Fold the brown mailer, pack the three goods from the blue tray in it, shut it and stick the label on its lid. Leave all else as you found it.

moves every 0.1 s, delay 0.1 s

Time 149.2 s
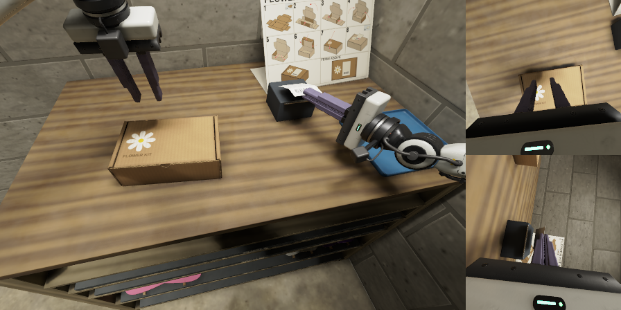C550 R542578370441506580499400507000e627545263 L449570352499598521600500509035e398532291 E497550

R456492479501501500500e491494519
R454496479501502500500e486496526
R453498479500502500500
R453499479499502500500
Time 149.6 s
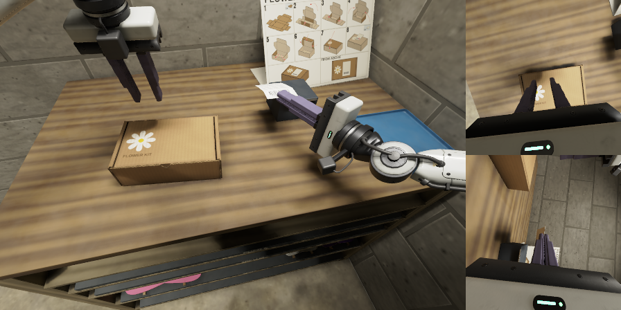C550 R522574360443506582499400506000e623543270 L449570352498598521600500509035e398532291 E497550

R453499479
R452499479500501500500
R452501479500502500500
R452501479500502500500e453507537
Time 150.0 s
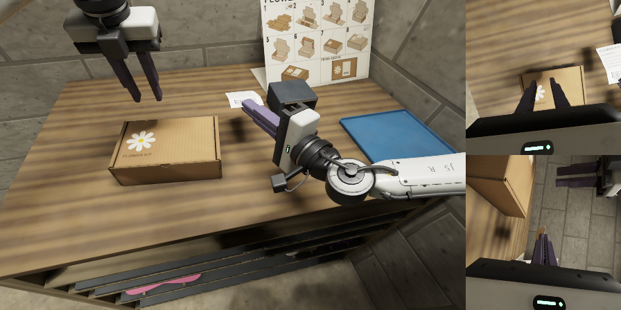C550 R501574351445506583499400507000e611546284 L449570352498598521600500509035e398531291 E497550

R453502478500502500500e445497538
R454503476e440494534
R455504475500502500500e436496528
R456504474e434496521
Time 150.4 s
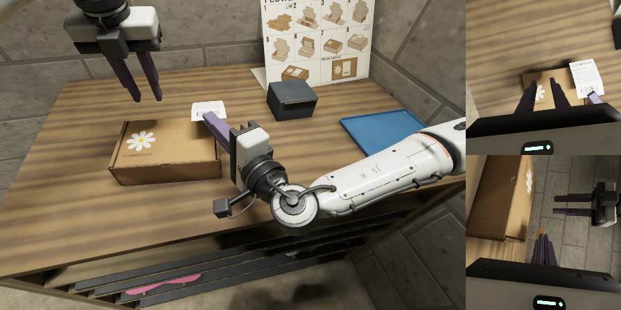C550 R480575340447506585499400507000e588546300 L449570352498598521600500509035e398531291 E497550

R459504475500501500500e438501512
R475502484500501500500e462502505
R492501495
hold
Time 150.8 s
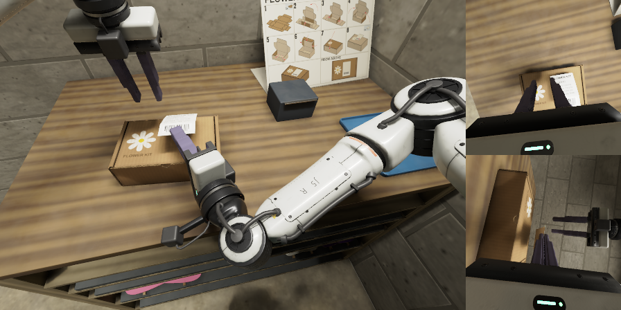C550 R466577332449506586499400507000e563546307 L449570352499598521600500509035e398532291 E497550

hold
R499513498 L517512499
R499526495500501500500 L533524498
R500526495 L535528499
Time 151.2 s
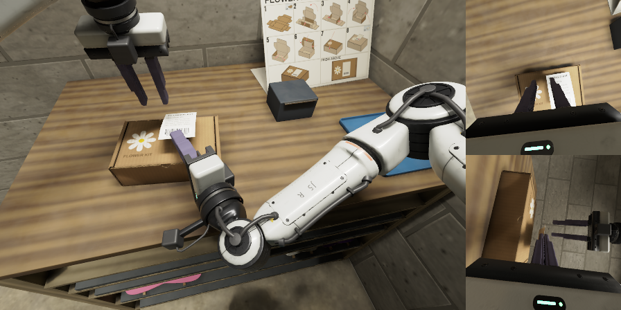C550 R466581331449506586499400507000e563548306 L454574351499598521600500509035e400532292 E497550

R500519496 L528527499
R500510497 L516528499
L506527500
L501523500e497509498
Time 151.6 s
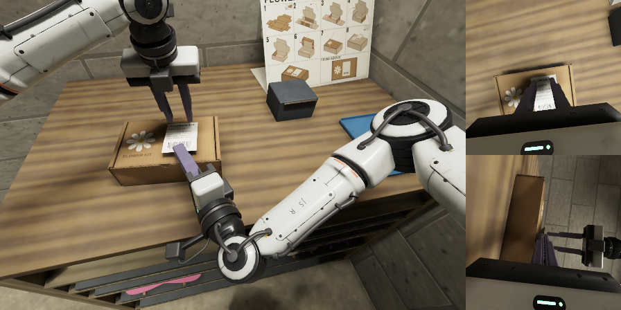C550 R466588330450506586499400507000e560554305 L464586351498598521600500509035e406539295 E497550

R500500500500500500510 L500517500e498505499
R500499501500500500508 L500508500
R500498500500500500512
R500498500
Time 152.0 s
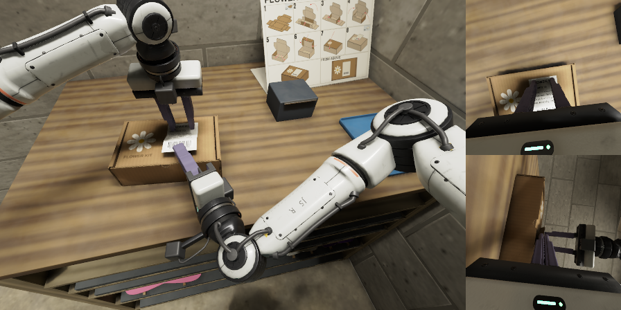C550 R466587330450506586499400507000e560554305 L464591351498598521600500509036e406541294 E497550

R502497498
R511497491
R521497485
R530493490
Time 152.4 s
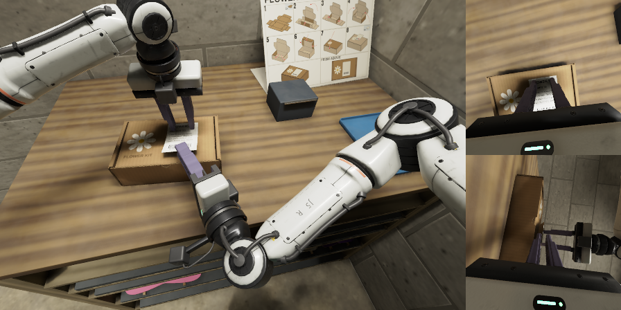C550 R469586327449506586499400507012e562553305 L464591351498598521600500509036e406541294 E497550

R536488499500501500505
R540483507
R543481511500500500503 L500503498
R544480511 L500497492
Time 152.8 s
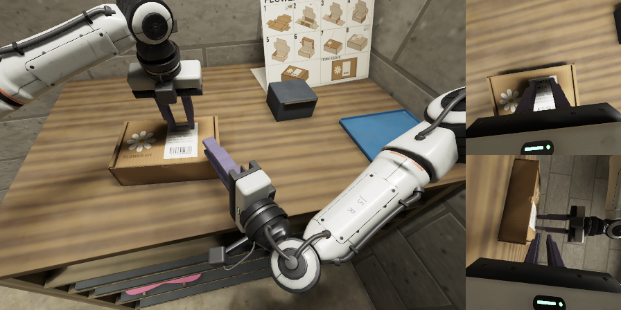C550 R486580327450506586499400507020e576547304 L464591351498598522600500509036e406541294 E497550

R541482510 L501491484
R524488506 L501491480
R508496502 L501499479
R500500501 L501509485
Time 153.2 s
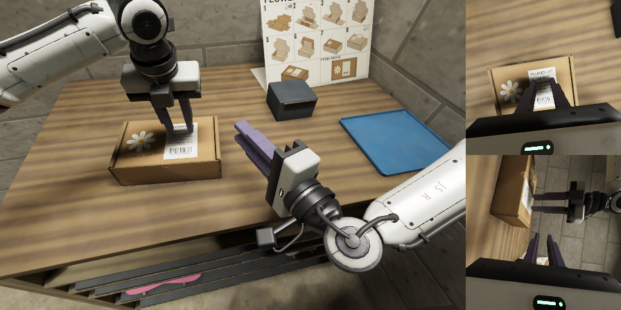C550 R500574330450506586499400507020e596536297 L465588344498598522600500509035e403541293 E497550

L501512492
L501502490
L502491484
L502492479
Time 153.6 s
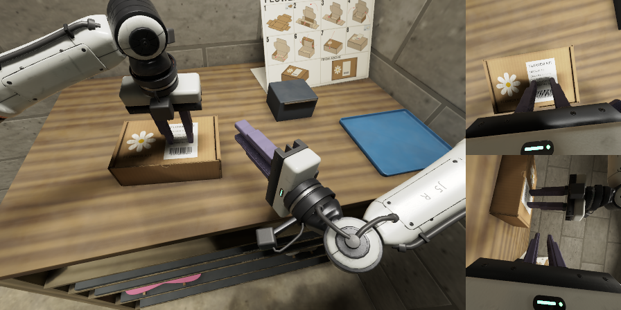C550 R500574330450506586499400507020e596536297 L465590339498598521600500509035e401543292 E497550

L501500478
L501509485
L501513493
L500510498
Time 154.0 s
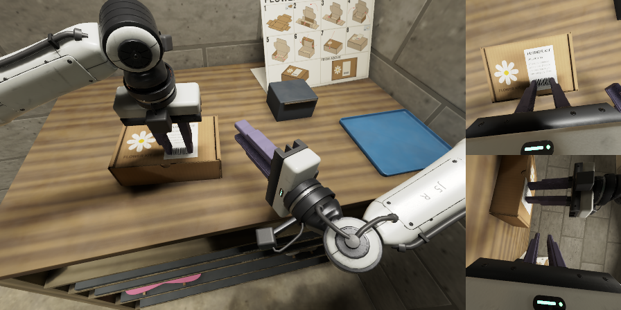C550 R500574330450506586499400507020e596536297 L466591331498598522600500509035e399543291 E497550

L500506499
hold
hold
L498485498499500500503e497488500
R500500500500500500514 L493466497499500500512e493468499
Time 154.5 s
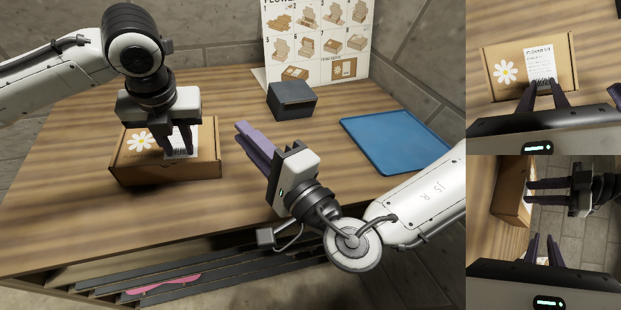C550 R500574330450506586499400507020e596536297 L466592331498598522600500509035e399544291 E497550

L481459496e483462491
R500500500500500500527 L469465492499500500523e473468482
L462470491
R500500500500500500521 L461472490500500500518e472485476
